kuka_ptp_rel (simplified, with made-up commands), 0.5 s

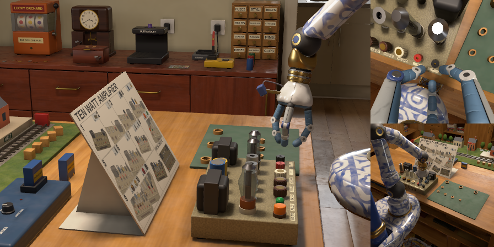R joints -94 17 -108 144 43 45 56, 341 20 121, 13 20 -97, -20 -95 -22, 32, tips 0 -24 147, 21 12 146, -20 12 147. Torso joints 510. Base. Camera 341 1435 594, 17 -94 -30, -98 -18 0

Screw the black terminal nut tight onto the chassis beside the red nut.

PTP_REL {A1 -11.18, A2 21.45, A3 -20.41, A4 -7.22, A5 -9.88, A6 27.68, A7 -5.78}
GRIP(52.6)
SET_thumb({thumb_x 0.0, thumb_y -6.3, thumb_z 0.0})
SET_index({index_x 5.0, index_y 3.0, index_z 0.0})
SET_middle({middle_x -5.1, middle_y 2.8, middle_z 0.0})
